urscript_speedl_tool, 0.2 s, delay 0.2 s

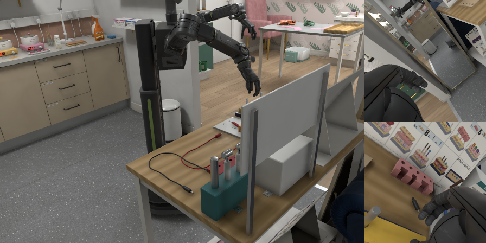R 297 525 1368, -2 100 -1, 45 0 -89, 29, tips 13 20 104, 19 61 105, 5 61 105, -8 34 55, -18 33 50. L 403 406 2060, 0 100 0, -70 0 72, 77, tips 13 5 105, 20 -84 106, 5 -84 106, -8 -34 55, -18 -33 50. Base. Camera 1495, -3 43 90, 100 6 0

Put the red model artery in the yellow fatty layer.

speedl(in_tool([-0.055, 0.038, -0.010, 0.02, 0.01, 0.70]), a=5) # right
rq_move(235) # right
set_thumb([0.002, 0.037, -0.012]) # right
set_index([-0.001, -0.020, -0.003]) # right
set_middle([0.000, -0.020, -0.009]) # right
set_ring([0.000, 0.000, -0.007]) # right
set_little([0.003, 0.000, -0.005]) # right
speedl(in_tool([0.000, 0.000, 0.000, 0.00, 0.00, 0.00]), a=5) # left
rq_move(13) # left
set_thumb([0.000, 0.000, 0.000]) # left
set_index([0.000, 0.000, 0.000]) # left
set_middle([0.000, 0.000, 0.000]) # left
set_ring([0.000, 0.000, 0.000]) # left
set_little([0.000, 0.000, 0.000]) # left
set_base([0.000, 0.000, 0.00])
